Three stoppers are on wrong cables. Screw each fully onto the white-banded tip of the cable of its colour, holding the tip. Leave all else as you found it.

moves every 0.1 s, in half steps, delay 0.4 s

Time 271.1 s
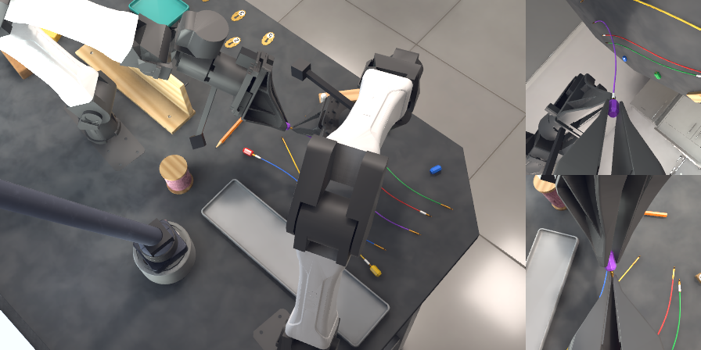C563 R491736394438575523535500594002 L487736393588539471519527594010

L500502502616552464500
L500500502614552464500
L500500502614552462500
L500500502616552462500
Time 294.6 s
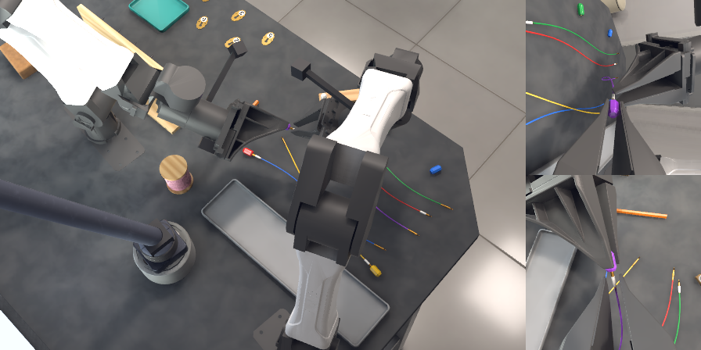C563 R490735394437574523535500594013 L488736394588540473525415454011

R498502500500500500500
hold
R500500502500500500487
hold
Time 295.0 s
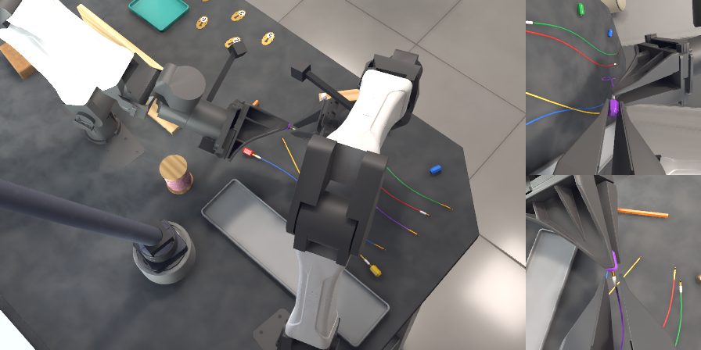C563 R490736394437574523535500594013 L488736394588540473525415454011

hold
R498500500 L500496500
hold
hold
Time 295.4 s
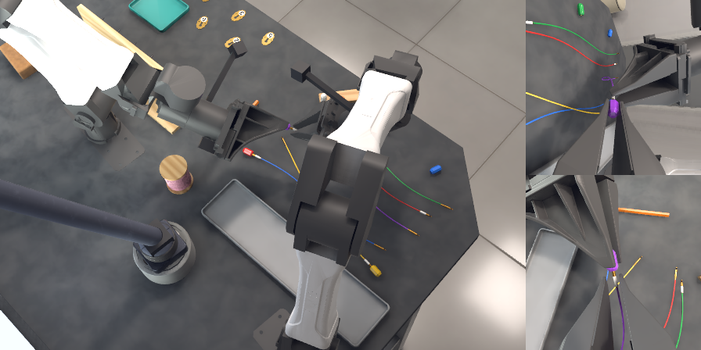C563 R490736394437574523534500594002 L488736394587540473525415454011

L502496500502500498515
hold
L502496502
hold
L496494502
L482488505
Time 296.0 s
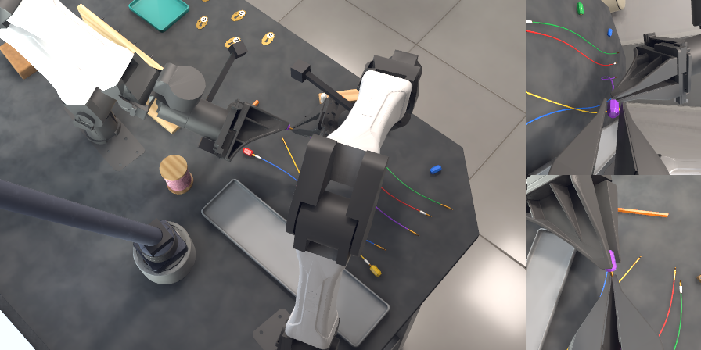C563 R490736394437574523534500594002 L488736394587540473524415453026

R496504504498500498500 L464484508
R489520517491502488500 L444478503502502502500
R478540533485504477500 L431476489502506502500
R467564552478508463500 L424476466502510502500
R461582562478512455500 L423480444502514504500
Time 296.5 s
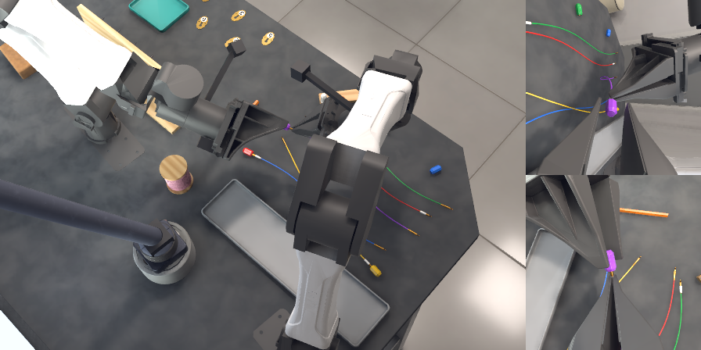C563 R490736394437574523534500594002 L486735394588539473523415454026

R461590564484514453500 L424484432502516502500
R467584554490514460500 L432484429502518500500
R478572537495510474500 L443484439502516500500
R489558521497506486500 L458486456502512500500
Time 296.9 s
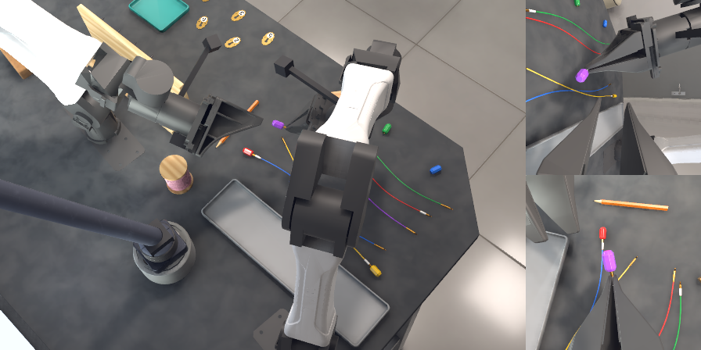C563 R484747402455588515539504592002 L471729389586540467521415451026

R495544510 L477492477
R498530504500502498512
R500516502
hold
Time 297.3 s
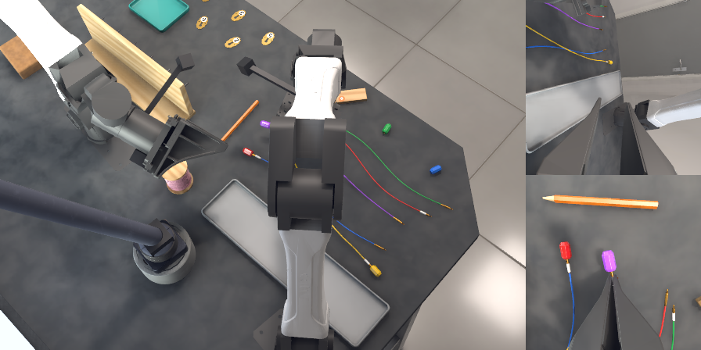C563 R480759409472595514545500589002 L461726378582540459516416448026

hold
hold
hold
hold
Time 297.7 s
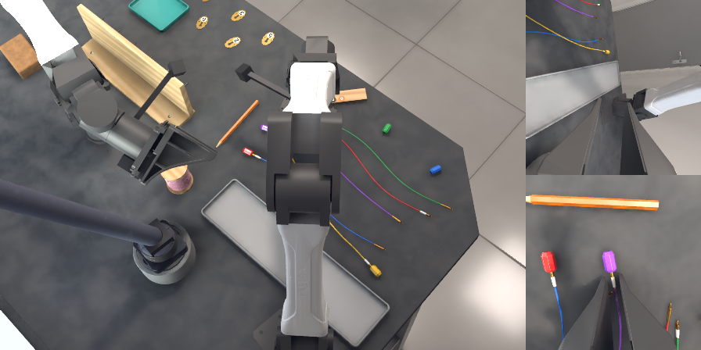C563 R479764410474595514546500589014 L459726376581540458514416448026

hold
R500488502
R500468500498500498503
R500442494
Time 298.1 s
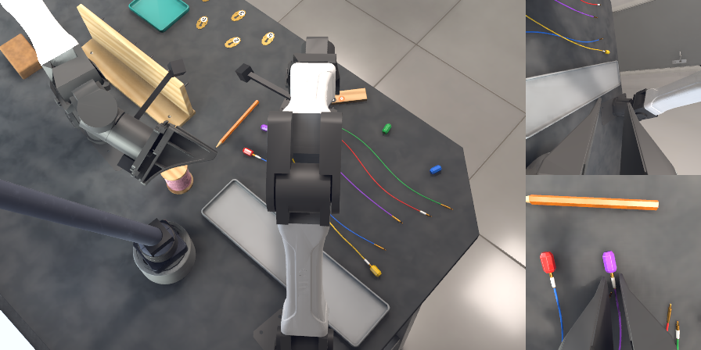C563 R479764410474595514546500589014 L459726376581540458514416448026

R497426480500498498500
R492438452500492496500
R487464431498488492500
R484502427496488492500
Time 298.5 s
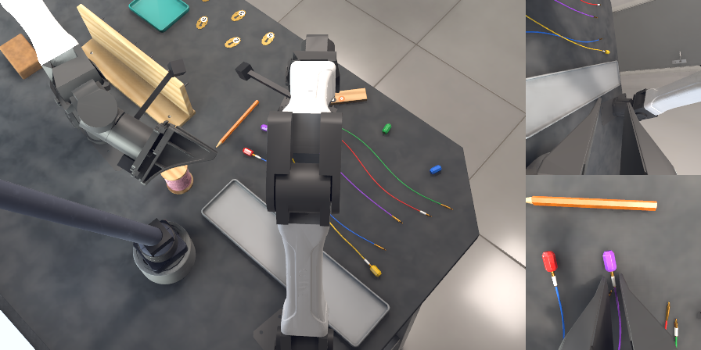C563 R479758410474596513545500589017 L459726376581540458514416448026

R487528441498490494503
R492528464
R497514486
hold
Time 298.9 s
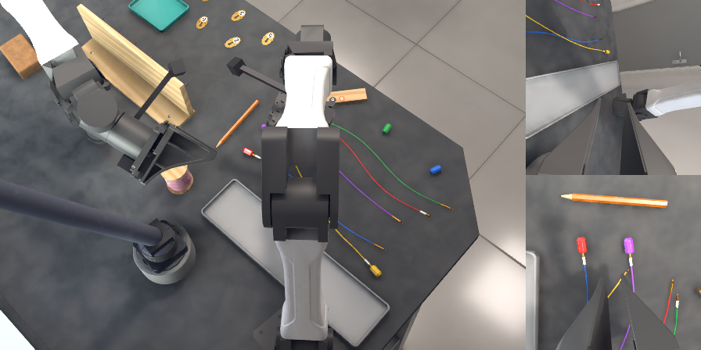C563 R477750401476596511541500591017 L459726376581540458514416448026

hold
hold
hold
hold
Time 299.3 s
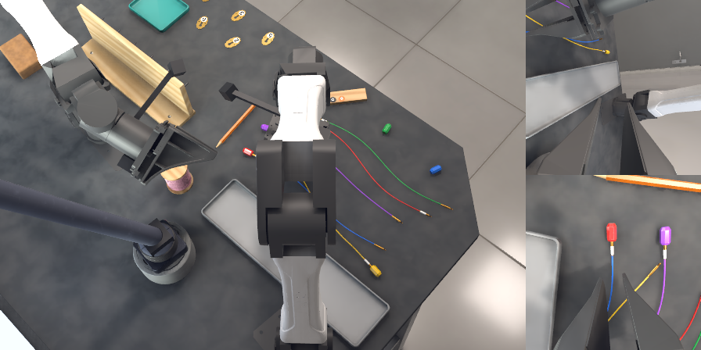C563 R475755395477597509538500592020 L459726376581540458514416448026

hold
hold
hold
hold
